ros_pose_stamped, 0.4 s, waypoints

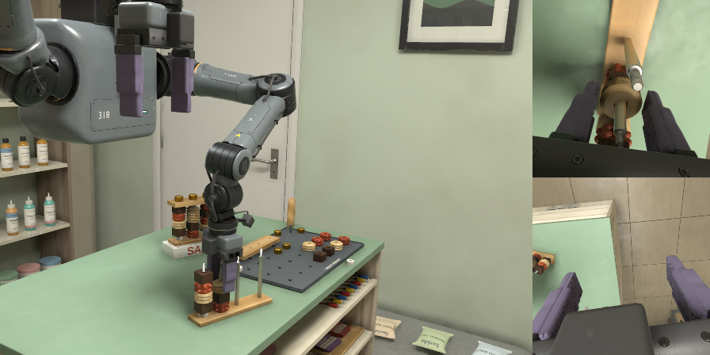R 511 -428 515, 0 0 -100, 0 -100 0, 94. L 369 -8 82, 0 0 -100, 91 -41 0, 49. Base. Camera 926 -977 563, -41 89 -20, 90 43 4
right_pose: {position: {x: 0.5107, y: -0.4282, z: 0.5149}, orientation: {x: 1.000, y: 0.000, z: 0.000, w: 0.000}}
right_gripper: {position: 0.0940}
left_pose: {position: {x: 0.3695, y: -0.0079, z: 0.0818}, orientation: {x: -0.840, y: -0.542, z: 0.002, w: 0.001}}
left_gripper: {position: 0.0487}
base: {forward: 0.0000, left: 0.0000, turn_left: 0.000}

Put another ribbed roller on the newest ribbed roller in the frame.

right_pose: {position: {x: 0.5106, y: -0.4282, z: 0.5150}, orientation: {x: 1.000, y: 0.000, z: 0.000, w: 0.000}}
left_pose: {position: {x: 0.3691, y: -0.0078, z: 0.1025}, orientation: {x: -0.840, y: -0.542, z: 0.002, w: 0.001}}
left_gripper: {position: 0.0502}
base: {forward: -0.0002, left: -0.0002, turn_left: 0.000}
